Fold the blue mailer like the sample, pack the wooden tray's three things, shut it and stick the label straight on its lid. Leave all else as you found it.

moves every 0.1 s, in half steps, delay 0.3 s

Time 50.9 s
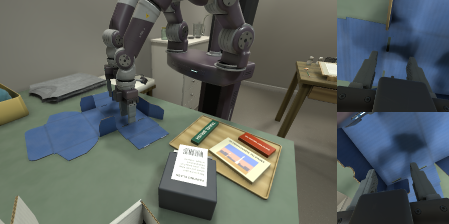C532 R449580414496600498407495464061e479468452 L463590381495600495433500574055e509478400

R498542499498530499500 L445512442
R500536500498524499500 L462518463497500501494
R502528501498514499500 L480512482
R502522501 L494504495499500502480
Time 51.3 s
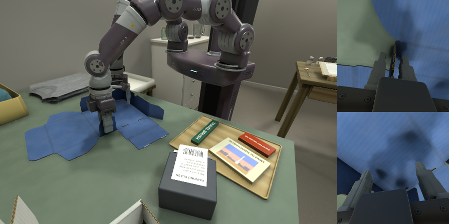C532 R448590413497600498401497488080e476475448 L449590363496600496433500575027e504491390

R502516501
R501520503 L502498501499500502500
hold
hold
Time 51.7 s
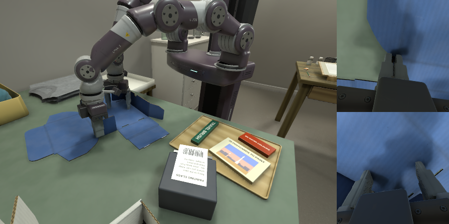C532 R448595413498600498400498497080e474480446 L445593359495600496433500575006e501499388

hold
L505492504498500499508
R501518503 L511482509497500501500
L521472521499500502500
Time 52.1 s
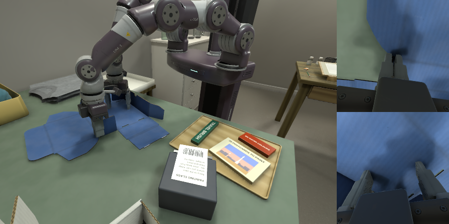C532 R448595413500600498400500497080e474480446 L445592359495600496433500575006e501499388

L529466528498500504508
L537468534497500503500
L543474541497500503500
L546486545499500502500
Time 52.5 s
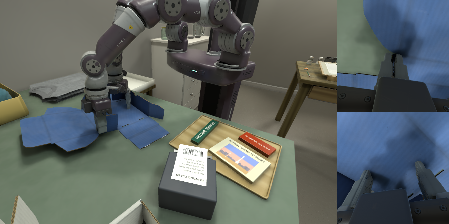C532 R448595413500600499400500496081e474480446 L448589362493600494433500574008e503493389

L546496545499500502500
L543506541499500502500
L542516539499500502500
L534522533499502502500
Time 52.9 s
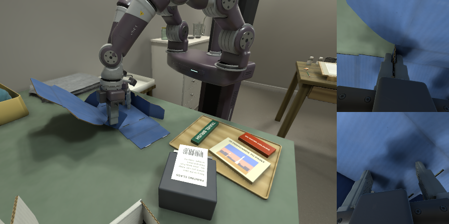C532 R448595413500600499400500496080e474481446 L457585370489599490433500574008e509479396

L527526527498502499500
L521528522498502499500
L516528518499502502500
L513526515
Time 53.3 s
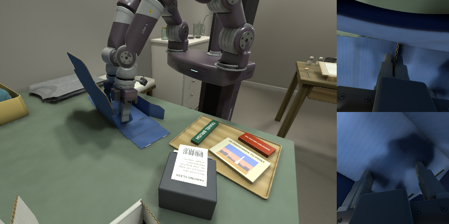C532 R448595413500600499400500496080e473481445 L464587376487598489433500574008e512476398

L510524511500500500500
L510522511499500497508
hold
L501506503500502500500
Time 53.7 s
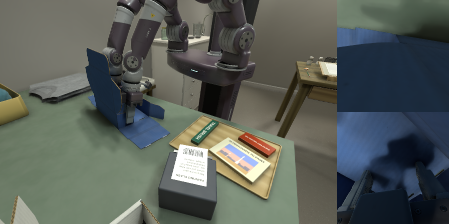C532 R448595413500600499400500496080e473481446 L467591379485598487433499574008e512477400

hold
hold
hold
R498490504497506507468 L501508503500500500490
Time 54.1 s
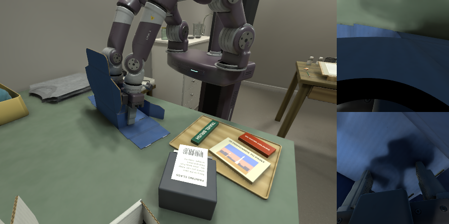C532 R448595413500600499400500496080e473481446 L468593380485598487433500574008e512478400

R498458504497512507460 L502510501
R498420504497514507460
R499402506496516505476
R490424513496522500500
R478454519495528498500
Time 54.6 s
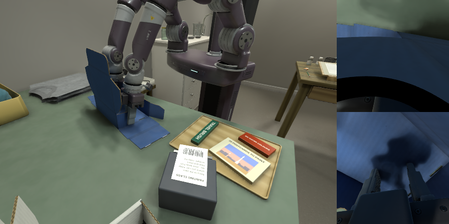C532 R448589414498600498400498502027e476474449 L467593380485598487433499574007e512478400

R469480521493534497500
R466492522491536496494
R466496522491534496500
R465498524491534496500
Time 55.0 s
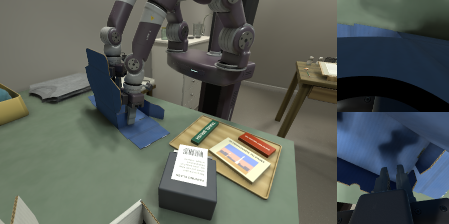C532 R445576417497600494402498520016e477466455 L467593380485598487433500574006e512478400

R467498525492534494500
R465498524492534494497
R465498524491534496500
R464498526491534496500
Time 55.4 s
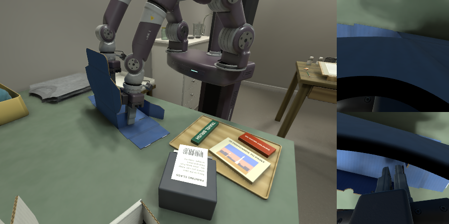C532 R438575421497599489409502541010e474466459 L467593380485598487433500574006e512478400

R464500528492532494500
R462504531491528491500
R452516544489518486500
R443530560487506481500
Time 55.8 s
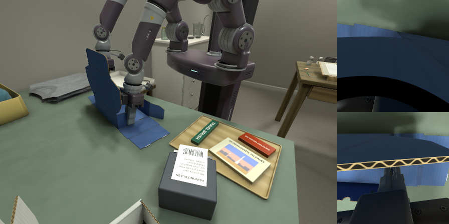C532 R430575426498598483423509563004e469466464 L467593380485598487433500574006e512478400

R437536568483500479500
R436536570480500480500
R438536571479502484500 L502504501502502501500
R442536566480502487500 L504498500505502502500
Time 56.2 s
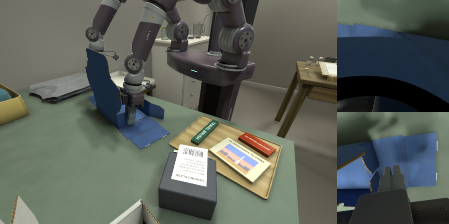C532 R420578435505597475434522571004e460472471 L467593380485598487433500574006e512478400

R458536545483500490500 L504496500508500506500
R479536521486500492500 L503496499509500509500
R494524508492502494500 L503498499509500509500
R501510503496502498500 L503500499507500508500
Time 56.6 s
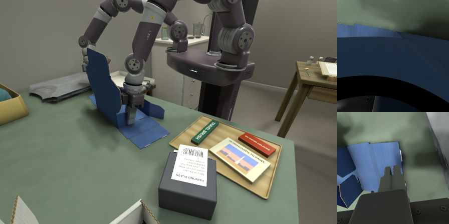C532 R406586450518590460439542567004e446487483 L468593380485598489433498575006e512477400

Re485494500 L503500499504500506500
hold
hold
R504498495
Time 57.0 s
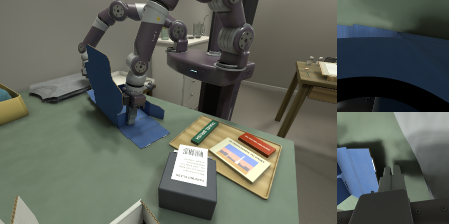C532 R404592453522586453441550564004e441495487 L468592380479598495434490574006e514476397

R521500479
R535500465
R530492472 L502500501497500497500
R515476487 L500502500491500491500
